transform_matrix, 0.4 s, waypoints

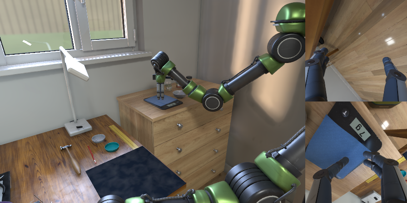R 635 -396 931, 0 0 -100, -10 100 0, 34, tips 0 -26 146, 12 25 147, -12 25 147. L 688 443 699, 45 16 -88, -89 4 -45, 126, tips 0 75 145, 12 -74 147, -12 -74 147. Camera 495 679 1324, 16 -92 -37, -99 -16 -3
right matrix: -0.995 -0.099 0.002 0.635 -0.099 0.995 -0.002 -0.396 -0.002 -0.002 -1.000 0.931; gripper: 0.034; thumb: 0.000 -0.026 0.146; index: 0.012 0.025 0.147; middle: -0.012 0.025 0.147
left matrix: 0.039 -0.893 0.448 0.688 -0.986 0.039 0.164 0.443 -0.164 -0.448 -0.879 0.699; gripper: 0.126; thumb: 0.000 0.075 0.145; index: 0.012 -0.074 0.147; middle: -0.012 -0.074 0.147

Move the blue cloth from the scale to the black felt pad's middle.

right matrix: -0.995 -0.098 -0.006 0.635 -0.098 0.995 0.003 -0.393 0.006 0.004 -1.000 0.894
left matrix: 0.039 -0.893 0.449 0.688 -0.986 0.039 0.164 0.443 -0.164 -0.449 -0.878 0.699
